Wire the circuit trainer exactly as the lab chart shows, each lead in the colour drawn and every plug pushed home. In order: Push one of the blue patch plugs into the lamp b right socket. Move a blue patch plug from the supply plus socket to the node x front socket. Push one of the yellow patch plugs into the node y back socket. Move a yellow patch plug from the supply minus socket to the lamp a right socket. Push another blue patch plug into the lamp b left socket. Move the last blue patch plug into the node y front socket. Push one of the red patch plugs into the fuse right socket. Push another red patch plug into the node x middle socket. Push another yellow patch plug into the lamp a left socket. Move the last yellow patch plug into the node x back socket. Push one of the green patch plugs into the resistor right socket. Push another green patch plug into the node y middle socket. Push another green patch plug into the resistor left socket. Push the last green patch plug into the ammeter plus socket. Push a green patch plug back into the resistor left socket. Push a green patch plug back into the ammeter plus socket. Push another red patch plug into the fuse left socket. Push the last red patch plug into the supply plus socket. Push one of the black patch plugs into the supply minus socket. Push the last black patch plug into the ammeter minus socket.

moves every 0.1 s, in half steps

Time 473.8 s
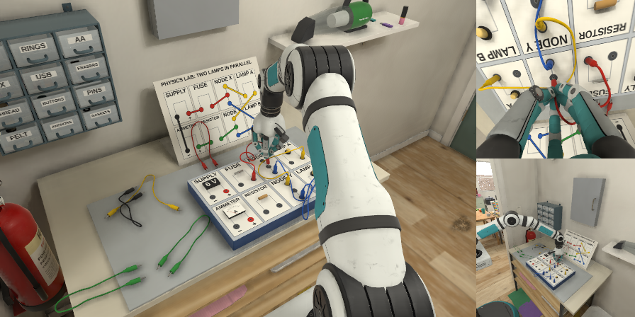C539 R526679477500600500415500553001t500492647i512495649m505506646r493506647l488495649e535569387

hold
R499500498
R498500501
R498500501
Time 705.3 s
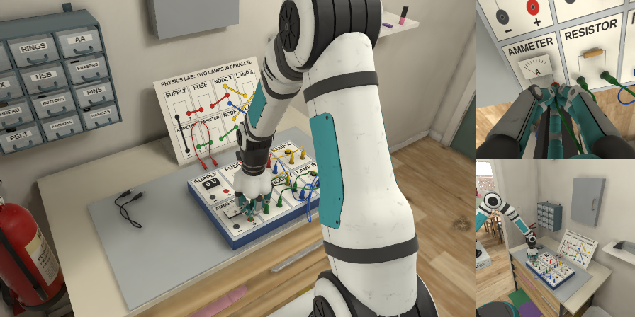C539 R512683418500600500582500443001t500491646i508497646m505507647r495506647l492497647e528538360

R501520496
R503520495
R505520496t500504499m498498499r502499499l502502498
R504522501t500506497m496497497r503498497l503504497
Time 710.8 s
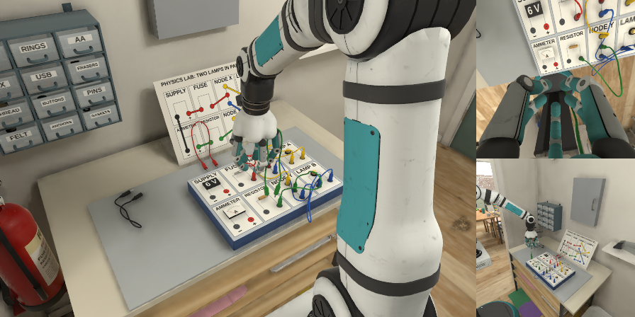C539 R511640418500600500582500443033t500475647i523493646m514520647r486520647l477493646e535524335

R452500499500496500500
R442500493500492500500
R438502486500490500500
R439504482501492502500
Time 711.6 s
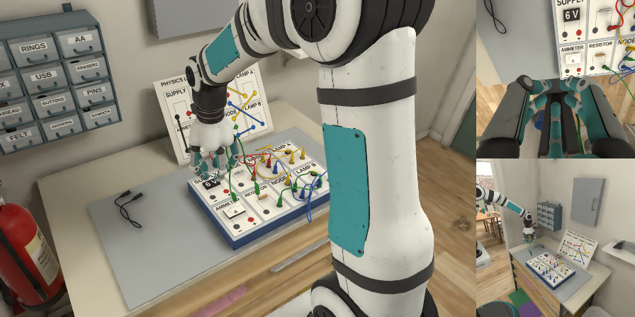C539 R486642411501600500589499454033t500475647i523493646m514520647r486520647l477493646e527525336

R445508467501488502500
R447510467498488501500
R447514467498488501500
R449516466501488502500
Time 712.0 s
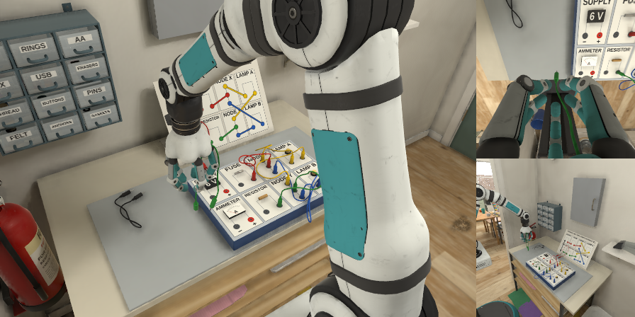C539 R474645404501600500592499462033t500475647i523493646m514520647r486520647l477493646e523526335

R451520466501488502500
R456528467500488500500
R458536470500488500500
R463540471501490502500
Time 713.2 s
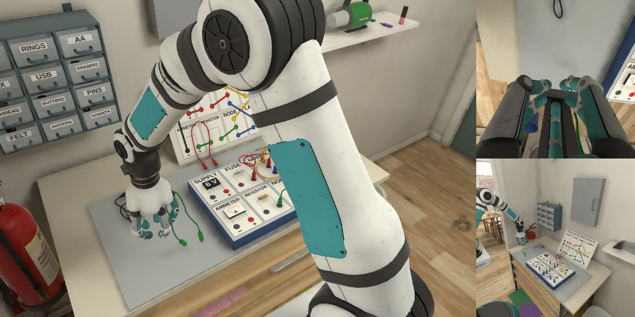C539 R454668389500600500598500479033t500475647i523493646m514520647r486520647l477493646e507534340

hold
hold
hold
hold
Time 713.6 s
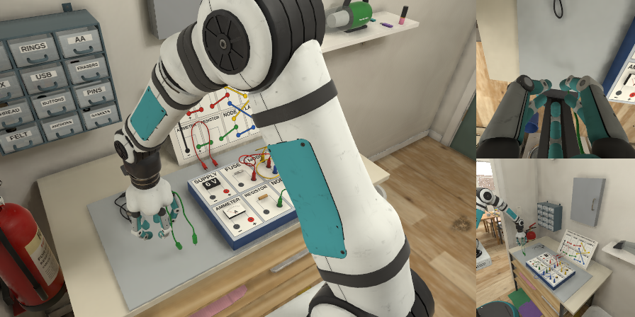C539 R454668389500600500598500479033t500475647i523493646m514520647r486520647l477493646e508534340

hold
hold
R504498501
hold
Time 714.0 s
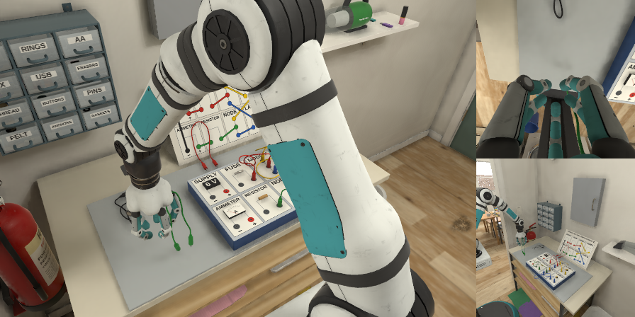C539 R454668389500600500598500479033t500475647i523493646m514520647r486520647l477493646e508533340

hold
hold
hold
hold
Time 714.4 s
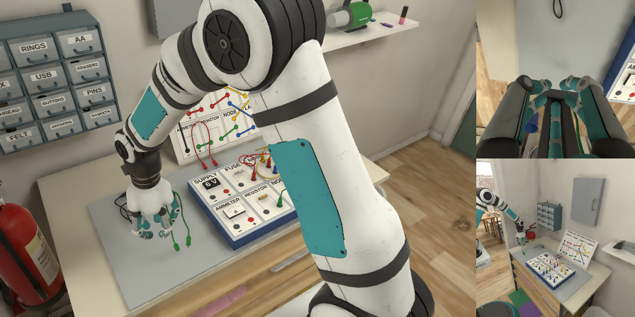C539 R454668390500600500598500479033t500475647i523493646m514520647r486520647l477493646e508534340

hold
hold
hold
hold
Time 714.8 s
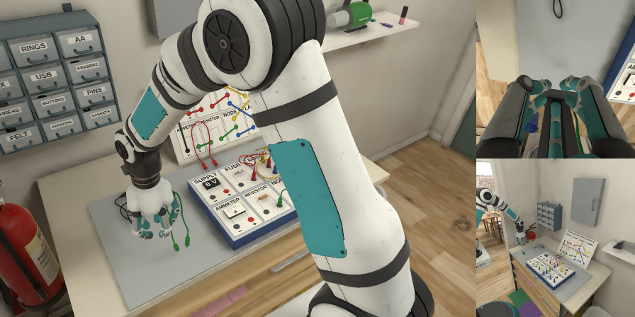C539 R454668390500600500598500479033t500475647i523493646m514520647r486520647l477493646e508534340

hold
R502508499
R501520502
R499526502
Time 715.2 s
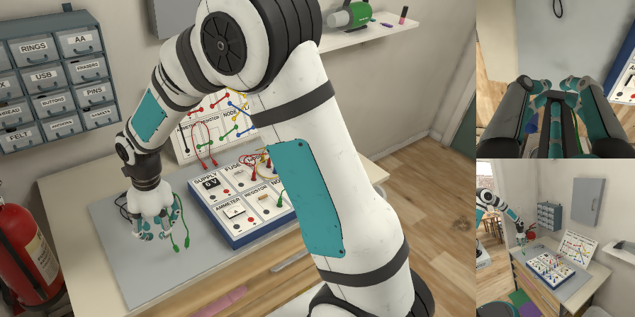C539 R454670390500600500598500479033t500475647i523493646m514520647r486520647l477493646e506535341

R499528504
R499528504
R500526506
R498524509
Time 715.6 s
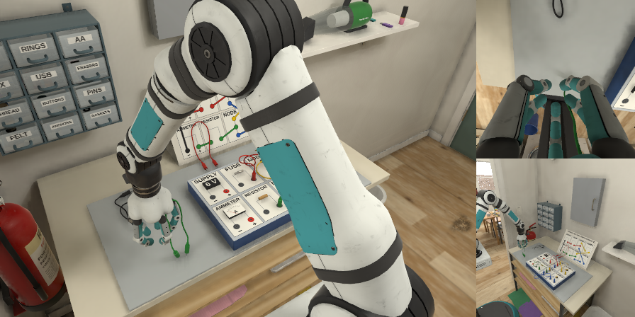C539 R453676391500600500598500479033t500475647i523493646m514520647r486520647l477493646e503538344

R497524511
R495522514
R494522516
R493520519
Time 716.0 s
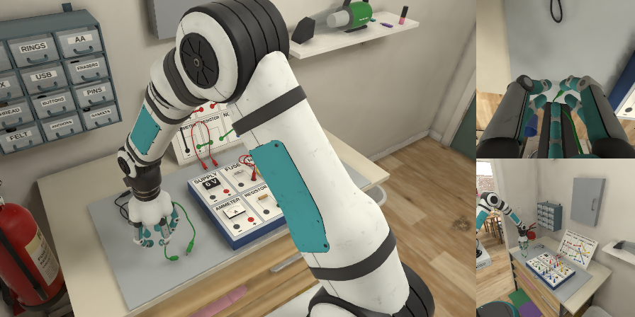C539 R451681394500600500598500479033t500475647i523493646m514520647r486520647l477493646e500542348

R493518519
R493514521
R491514521
R489514522
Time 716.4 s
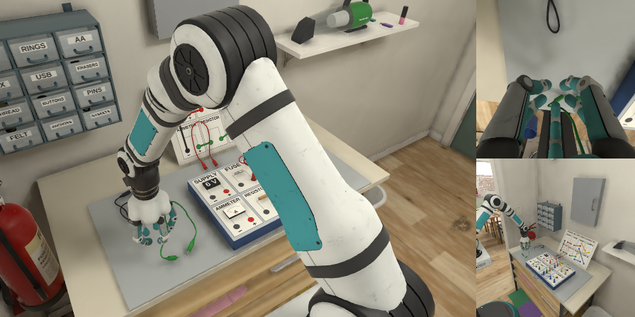C539 R449685398500600500598500479033t500475647i523493646m514520647r486520647l477493646e498546352

R489512522
R490510524
R492510523
R492510523
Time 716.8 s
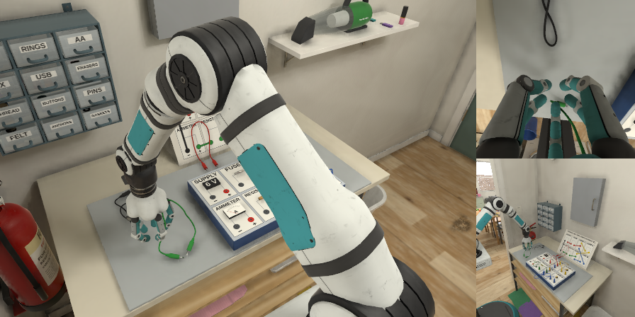C539 R446688403500600500598500479033t500475647i523493646m514520647r486520647l477493646e495550355

R493506521
R497504511
hold
hold
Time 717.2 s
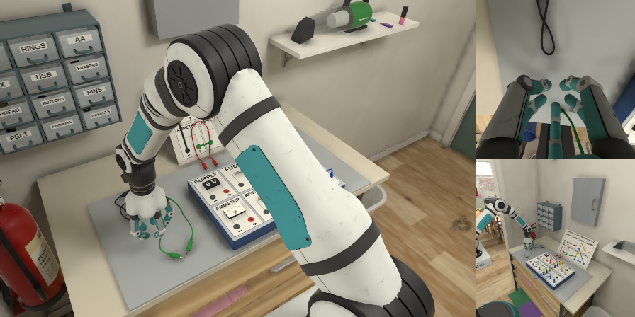C539 R445690406500600500598500479033t500475647i523493646m514520647r486520647l477493646e494553357

hold
hold
hold
hold
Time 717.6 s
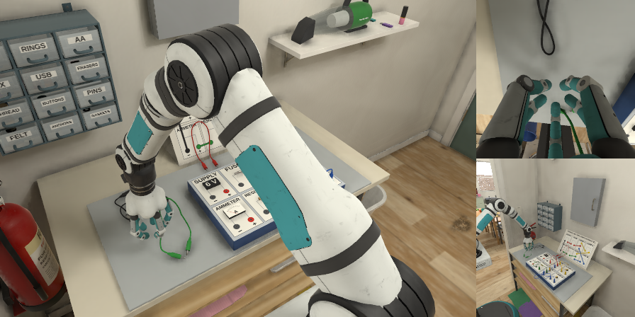C539 R445690406500600500598500479033t500475647i523493646m514520647r486520647l477493646e494553357

hold
hold
hold
hold
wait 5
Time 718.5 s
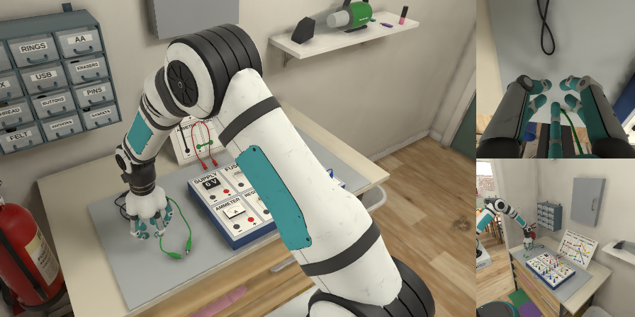C539 R445690406500600500598500479033t500475647i523493646m514520647r486520647l477493646e494553357

hold
hold
hold
hold
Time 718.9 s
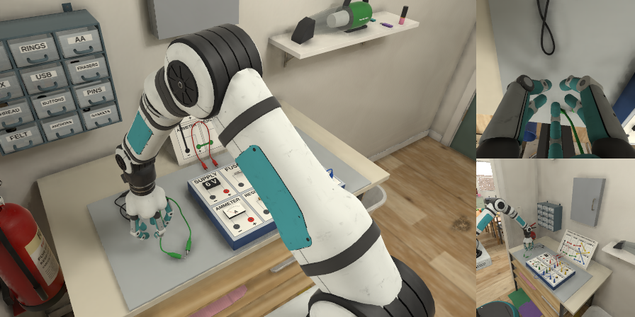C539 R445690406500600500598500479033t500475647i523493646m514520647r486520647l477493646e494553357

R498498509507498502500
R493500521514494505500
R490502525516492506500
R490504525517494508500
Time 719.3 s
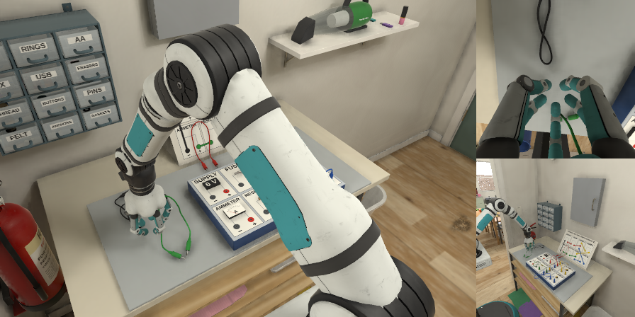C539 R443690411497600509598505483033t500475647i523493646m514520647r486520647l477493646e494553356

R490502525519494507500
R490500525519494507500
R490500524517492508500
R490500524516492506500
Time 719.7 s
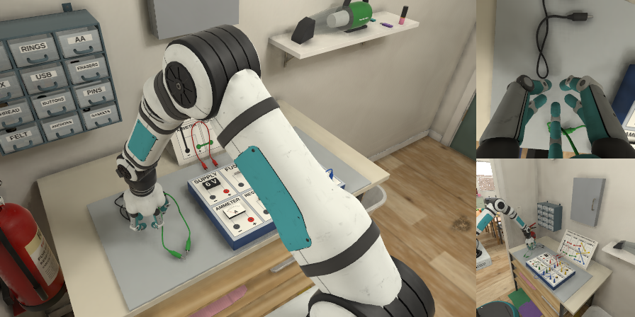C539 R440691417491597521599512489033t500475647i523493646m514520647r486520647l477493646e494553356

R490500525518494505500
R492500523516494506500
R495500512509496504500
hold
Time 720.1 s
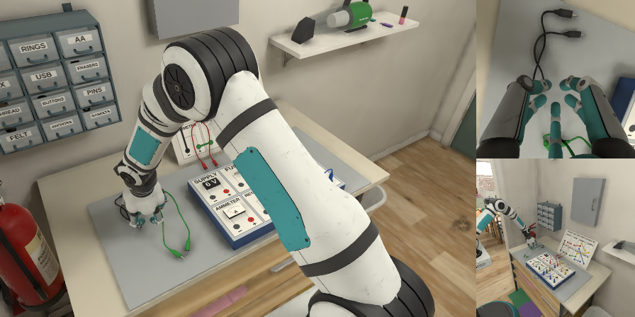C539 R438691421487595529599515494033t500475647i523493646m514520647r486520647l477493646e493553356

R502498499502500501500
hold
hold
hold
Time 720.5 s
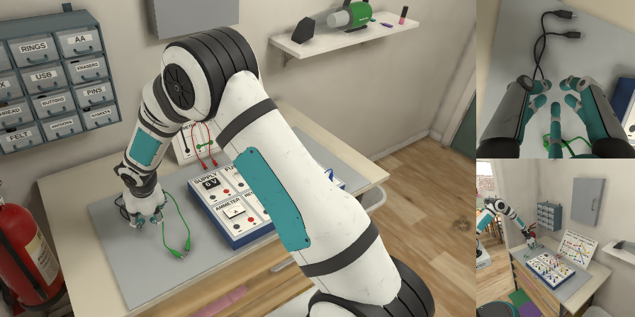C539 R438691421487594530599516494033t500475647i523493646m514520647r486520647l477493646e493553356

hold
hold
hold
hold
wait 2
